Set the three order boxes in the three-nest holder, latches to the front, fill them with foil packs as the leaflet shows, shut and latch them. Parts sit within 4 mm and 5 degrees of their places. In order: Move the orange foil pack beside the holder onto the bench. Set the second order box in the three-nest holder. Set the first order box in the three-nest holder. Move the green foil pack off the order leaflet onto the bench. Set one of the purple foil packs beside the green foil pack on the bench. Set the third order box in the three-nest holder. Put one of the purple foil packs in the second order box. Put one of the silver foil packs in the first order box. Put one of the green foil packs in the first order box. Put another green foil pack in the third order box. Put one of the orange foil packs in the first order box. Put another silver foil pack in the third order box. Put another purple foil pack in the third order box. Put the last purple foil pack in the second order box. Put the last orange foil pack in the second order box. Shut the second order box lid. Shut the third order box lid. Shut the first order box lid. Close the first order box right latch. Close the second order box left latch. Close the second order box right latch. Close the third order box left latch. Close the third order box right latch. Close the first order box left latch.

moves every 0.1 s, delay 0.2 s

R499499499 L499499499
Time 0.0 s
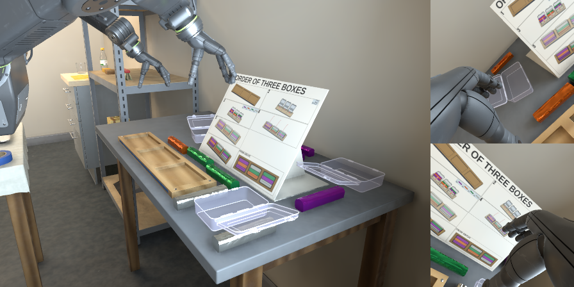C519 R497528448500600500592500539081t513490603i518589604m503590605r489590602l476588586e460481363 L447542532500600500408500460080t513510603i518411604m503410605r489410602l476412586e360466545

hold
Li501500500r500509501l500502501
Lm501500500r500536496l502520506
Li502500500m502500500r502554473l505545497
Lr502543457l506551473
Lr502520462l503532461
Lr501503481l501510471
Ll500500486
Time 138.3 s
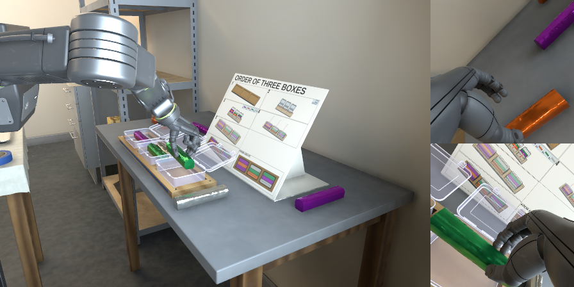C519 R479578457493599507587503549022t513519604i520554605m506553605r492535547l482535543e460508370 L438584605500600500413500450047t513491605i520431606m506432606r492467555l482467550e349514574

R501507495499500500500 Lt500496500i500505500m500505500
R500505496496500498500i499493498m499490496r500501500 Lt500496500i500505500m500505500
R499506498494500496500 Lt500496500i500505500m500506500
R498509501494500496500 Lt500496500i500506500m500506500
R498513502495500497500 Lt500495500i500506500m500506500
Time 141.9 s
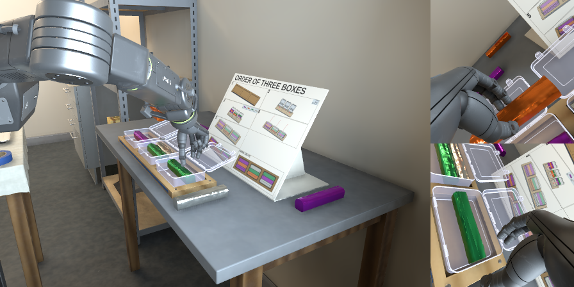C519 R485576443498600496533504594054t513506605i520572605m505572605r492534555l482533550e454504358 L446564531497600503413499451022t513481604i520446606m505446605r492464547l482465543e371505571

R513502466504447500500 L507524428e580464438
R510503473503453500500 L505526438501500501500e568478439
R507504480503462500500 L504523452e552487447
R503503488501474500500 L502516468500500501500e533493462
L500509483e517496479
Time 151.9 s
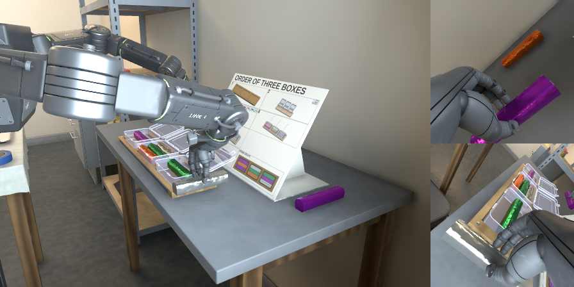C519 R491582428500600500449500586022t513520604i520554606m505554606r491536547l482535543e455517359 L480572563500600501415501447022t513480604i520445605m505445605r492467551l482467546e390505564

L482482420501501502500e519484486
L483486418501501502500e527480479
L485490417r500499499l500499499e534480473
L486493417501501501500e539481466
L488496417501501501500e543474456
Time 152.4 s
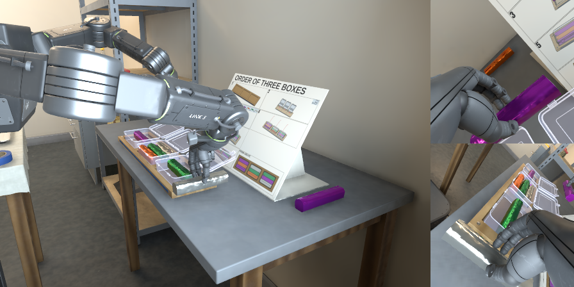C519 R491582428500600500449500586022t513520604i520554606m505554606r491536547l482535543e455517360 L473565532499600503415500448022t513480604i520445605m506445605r492467549l482467544e392498561

L490500417r499499499l500499499e546468443
L492503417501501501500e545469435
L493506418501501502500e543473426
L496510419e540487426
L499514420501501501500r500499499e537500427
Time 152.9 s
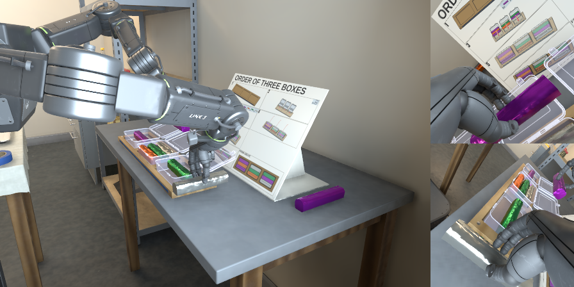C519 R491582428500600500449500586022t513520604i520554606m505554606r491536547l482535543e455517360 L469564499498600505414500449022t513480604i520445605m506445605r491465548l482465543e409487544

L503519423501501501500e534516432
L506523427e531534442
L507523440501501501500e525542457
L507520455e519544470
L504512474e511531484
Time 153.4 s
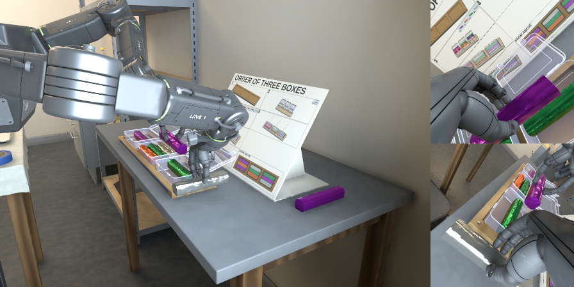C519 R492582428500600500449500586022t513520604i520554606m505554606r491536547l482535543e455517360 L470571468495600507414500449022t513480604i520445605m506445605r491464547l482465543e424487516

hold
hold
L499500500
hold
hold
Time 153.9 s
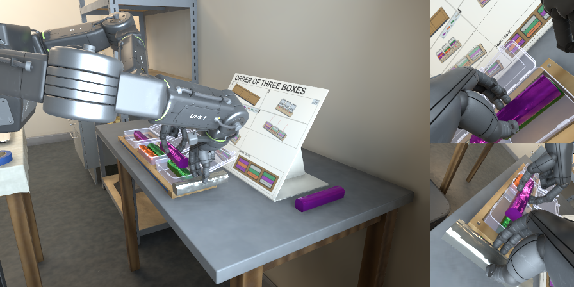C519 R491582428500600500449500586022t513520604i520554606m505554606r491536547l482535543e455517360 L472575459495600508413500450022t513480604i520445605m506445605r491464547l482465543e429498508

hold
hold
L499499503
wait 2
Rt503516496i499491497m500492496
hold
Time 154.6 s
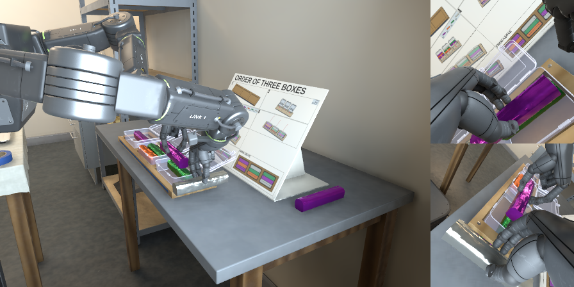C519 R491582428500600500449500586022t513520604i520554606m505554606r491536547l482535543e455517360 L472575459495600507413500450022t513480604i520445605m506445605r491464547l482465543e429499508

hold
L493505498
L489511495501501501500
Rt500516496 L489515494
L492515495
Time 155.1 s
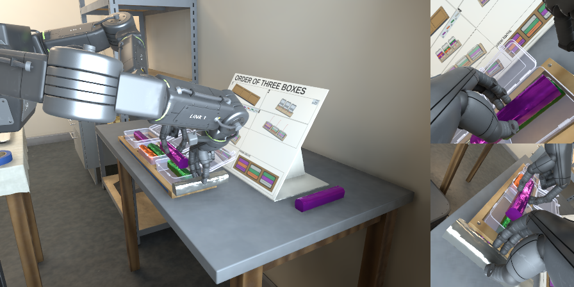C519 R492582428500600500449500586022t514519605i520554605m505554605r491536547l482535543e455517360 L471576459495600508413500450022t513480604i520445605m506445605r491464547l482465543e429499508

L497512495
L500508496499500500500
L500507497496500498500e501511504
L499508500493500496500e500516514
L499510503493500496500e500520516
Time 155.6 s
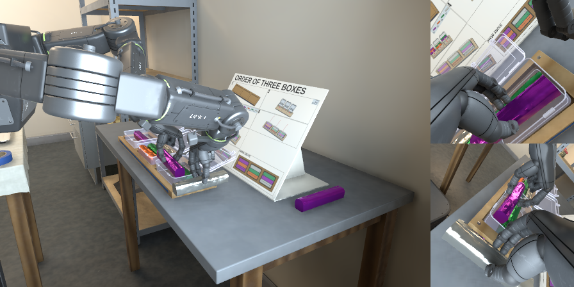C519 R492582428500600500449500586022t514519605i520554605m505554605r491536547l482535543e455517360 L470581457494600508413499451022t513480604i520445605m506445605r491464547l482465543e430502506

L501510506495500497500e499521517
L506508508497500498500e499519513
L511505509e499516510
L514502510
L515501510e499501504
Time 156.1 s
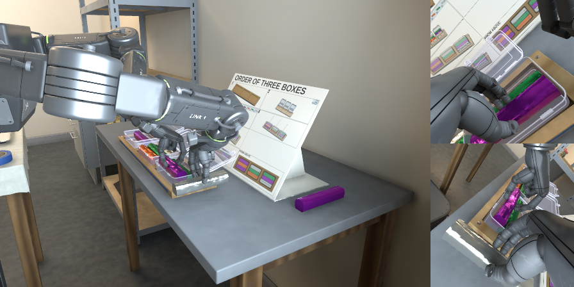C519 R491582428500600500449500586022t514519605i520554605m505554605r491536547l482535543e455517360 L471585458498600501413499451022t513480604i520445605m506445605r491464547l482465543e429509511

L511500508e500498500
L505500505
hold
hold
hold
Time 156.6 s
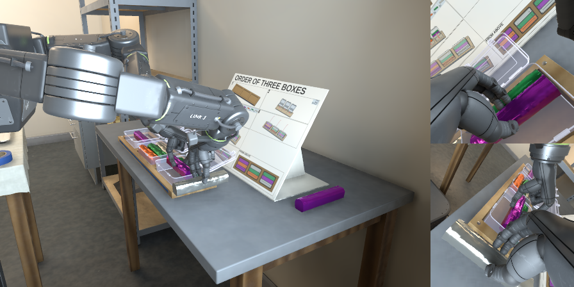C519 R492582428500600500449500586022t514519605i520554605m505554605r491536547l482535543e455517359 L476586461498600501413499451022t513480604i520445605m506445605r491464547l482465543e429510513

L499500501t501489497i500505499m499505498
Lt500496500i500502500m500502500
Rt500516496m500493498 Lt500501500i500499500m500499500
Lt500501500
L499497500t500501500i500498500m500498500
R498498501500502500500 L499492500t500502500i500498500m500498500
R495493506500509500500 L499481502t500505500i500494500m500493500r500501501l500500501e499483499
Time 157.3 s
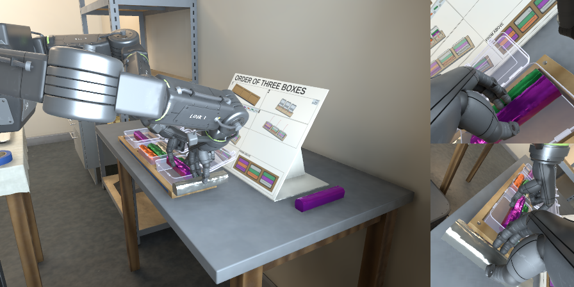C519 R492582428500600500449500586022t513519605i520554605m506554605r491536547l482535543e455517360 L476586461499600501413499451026t513482605i520444605m505444605r491464547l482465543e429510513

R491488513500518500500 L499471507t500510500i500488500m500488500r500502503l501502502e496469503
R486483522499529501500 L499466524500502500500t500511500i500487500m500487500r500501505l500501504e490455514
R482481528499538502500 L499466543500503500500t500507500m500491500l500501503e483455531
R479482533500544502500 L500471563500504500500r500500502e476464548
R478485536500547502500 L500477575500505500500i500498500r500500502l501500504e470475558
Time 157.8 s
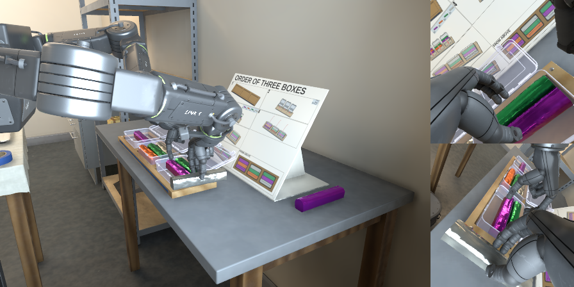C519 R490580431499600499464500593022t513520604i520554605m506554605r491536547l482535543e454515357 L476579463499600501413499451046t513491605i520432605m505432605r492466550l482467545e428502514

R477489536501548503500 L501483581500505500500e465489565
R476492536502548503500e505479511 L501487583500505500500r500500502
R476495536503548503500t502516496m499492497e509490517 L501491585500505500500r500500502l500500501
R476498536503548502500 L500494585500505500500
R479499534504548501500 L500497585500505500500
